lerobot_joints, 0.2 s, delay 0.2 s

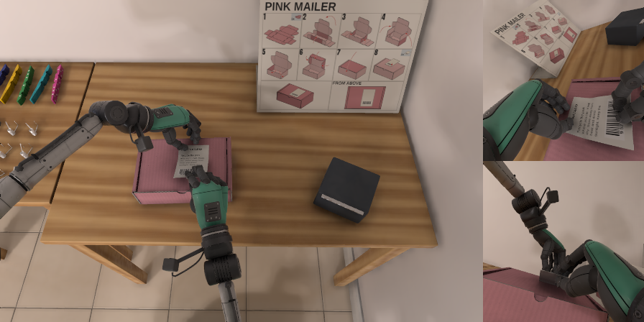R joints 1 -6 -15 102 -13 5 21, 567 -25 109, 83 38 -41, 47 -10 87, 0, tips 15 38 124, 24 48 125, 6 51 125, -10 43 56, -22 42 51. L joints 86 15 -87 47 113 -45 -32, 666 -8 92, -5 -21 -98, -62 78 -13, 15, tips 16 -32 124, 21 -62 126, 4 -63 125, -12 -63 122, -27 -65 109. Torso joints 222. Base. Camera 228 -143 781, 49 0 -87, 0 -100 0
{"right_j1.pos": 0.8, "right_j2.pos": -5.6, "right_j3.pos": -15.3, "right_j4.pos": 102.2, "right_j5.pos": -12.8, "right_j6.pos": 5.4, "right_j7.pos": 20.8, "right_grip.pos": 0, "right_thumb_x.pos": 14.9, "right_thumb_y.pos": 37.9, "right_thumb_z.pos": 124.0, "right_index_x.pos": 24.0, "right_index_y.pos": 48.5, "right_index_z.pos": 125.1, "right_middle_x.pos": 6.0, "right_middle_y.pos": 50.6, "right_middle_z.pos": 125.0, "right_ring_x.pos": -10.3, "right_ring_y.pos": 42.8, "right_ring_z.pos": 55.8, "right_little_x.pos": -22.1, "right_little_y.pos": 42.0, "right_little_z.pos": 50.7, "left_j1.pos": 86.3, "left_j2.pos": 15.4, "left_j3.pos": -87.3, "left_j4.pos": 47.2, "left_j5.pos": 112.9, "left_j6.pos": -44.6, "left_j7.pos": -31.8, "left_grip.pos": 16, "left_thumb_x.pos": 16.1, "left_thumb_y.pos": -32.3, "left_thumb_z.pos": 124.1, "left_index_x.pos": 20.9, "left_index_y.pos": -61.8, "left_index_z.pos": 125.6, "left_middle_x.pos": 4.1, "left_middle_y.pos": -62.6, "left_middle_z.pos": 125.4, "left_ring_x.pos": -12.2, "left_ring_y.pos": -62.7, "left_ring_z.pos": 121.9, "left_little_x.pos": -27.5, "left_little_y.pos": -65.1, "left_little_z.pos": 109.0, "t1.pos": 221.7, "forward.pos": 0.0, "left.pos": 0.0, "turn_left.pos": 0.0}

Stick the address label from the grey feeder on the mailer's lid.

{"right_j1.pos": 0.5, "right_j2.pos": -5.4, "right_j3.pos": -15.5, "right_j4.pos": 103.4, "right_j5.pos": -12.8, "right_j6.pos": 4.7, "right_j7.pos": 20.9, "right_grip.pos": 0, "right_thumb_x.pos": 14.9, "right_thumb_y.pos": 36.9, "right_thumb_z.pos": 124.0, "right_index_x.pos": 24.0, "right_index_y.pos": 49.7, "right_index_z.pos": 125.2, "right_middle_x.pos": 6.1, "right_middle_y.pos": 51.7, "right_middle_z.pos": 125.1, "right_ring_x.pos": -10.7, "right_ring_y.pos": 42.3, "right_ring_z.pos": 55.7, "right_little_x.pos": -21.4, "right_little_y.pos": 41.1, "right_little_z.pos": 51.0, "left_j1.pos": 85.4, "left_j2.pos": 14.8, "left_j3.pos": -87.1, "left_j4.pos": 46.2, "left_j5.pos": 113.2, "left_j6.pos": -44.3, "left_j7.pos": -33.0, "left_grip.pos": 17, "left_thumb_x.pos": 14.0, "left_thumb_y.pos": -30.3, "left_thumb_z.pos": 124.8, "left_index_x.pos": 21.0, "left_index_y.pos": -61.9, "left_index_z.pos": 125.6, "left_middle_x.pos": 4.1, "left_middle_y.pos": -62.5, "left_middle_z.pos": 125.4, "left_ring_x.pos": -12.2, "left_ring_y.pos": -62.6, "left_ring_z.pos": 121.9, "left_little_x.pos": -27.9, "left_little_y.pos": -65.3, "left_little_z.pos": 109.0, "t1.pos": 221.0, "forward.pos": -0.1, "left.pos": 0.0, "turn_left.pos": 0.0}
